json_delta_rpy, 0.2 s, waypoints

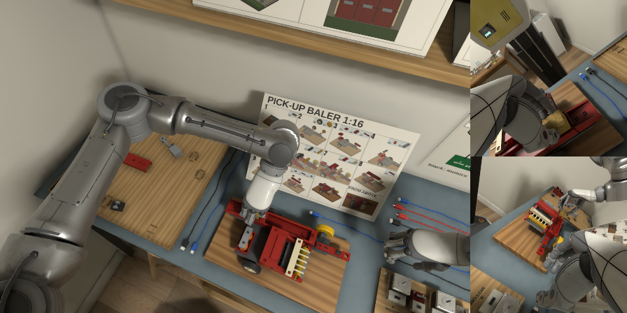R 633 -250 148, 0 1 -100, -23 97 1, 40, tips 14 23 134, 25 79 135, 6 79 135, -11 79 131. L 533 118 122, 2 2 -100, 98 21 2, 23, tips 15 -31 134, 26 -70 135, 8 -70 135, -11 -47 60. Base. Camera 274 -42 852, 42 35 -84, 61 -79 -2

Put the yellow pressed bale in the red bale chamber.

{"right": {"position": {"x": 0.1, "y": 0.1, "z": 0.0}, "rotation": {"roll": -0.1, "pitch": 0.0, "yaw": 0.0}, "thumb": {"thumb_x": 0.1, "thumb_y": -0.1, "thumb_z": -0.6}, "index": {"index_x": -0.1, "index_y": 0.1, "index_z": -0.6}, "middle": {"middle_x": 0.0, "middle_y": 0.5, "middle_z": 0.0}, "ring": {"ring_x": 0.0, "ring_y": 0.1, "ring_z": 0.0}}, "left": {"position": {"x": 0.2, "y": 0.4, "z": -9.7}, "rotation": {"roll": 0.0, "pitch": 0.1, "yaw": 0.0}, "grip": 0.08, "thumb": {"thumb_x": 0.0, "thumb_y": -30.0, "thumb_z": -10.9}, "index": {"index_x": -2.3, "index_y": 14.1, "index_z": -4.9}, "middle": {"middle_x": -1.3, "middle_y": 16.0, "middle_z": -7.0}, "ring": {"ring_x": 0.0, "ring_y": 0.6, "ring_z": 0.1}}}
